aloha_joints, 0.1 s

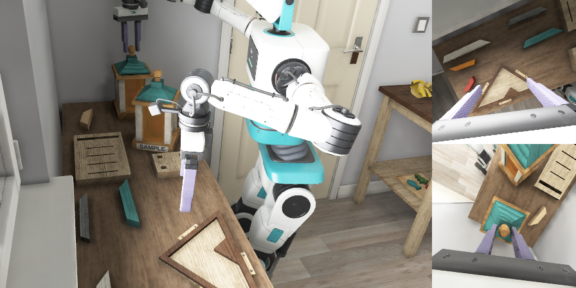R joints 111 38 -104 50 -77 100 -113, 583 -384 285, 0 0 -100, 83 55 0, 40. L joints 49 97 -36 108 98 -98 15, 346 499 235, 6 0 -100, 2 -100 0, 128. Torso joints 377. Base. Camera 357 1299 816, -8 -87 -49, -100 5 8
[0.856, 1.689, -0.623, 1.882, 1.704, -1.716, 0.265, 1.00, 1.938, 0.671, -1.820, 0.870, -1.340, 1.742, -1.973, 0.32, 0.377, 0.000, 0.000, 0.000]

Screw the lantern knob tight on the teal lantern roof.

[0.856, 1.689, -0.623, 1.882, 1.704, -1.716, 0.265, 1.00, 1.938, 0.672, -1.820, 0.870, -1.340, 1.742, -1.972, 0.00, 0.377, 0.000, 0.000, 0.000]
